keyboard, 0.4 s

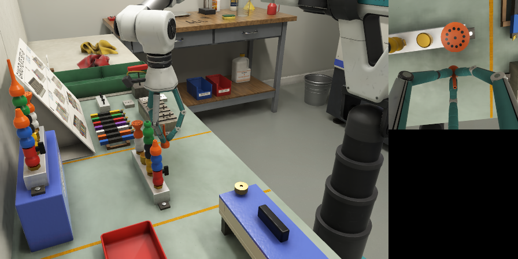R -86 441 785, 0 100 0, 24 0 97, 6, tips 0 -8 199, 8 5 199, -9 5 199. Base. Camera 510, -1 47 88, 100 1 0

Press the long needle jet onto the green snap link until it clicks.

> a10 r87 s49 x6
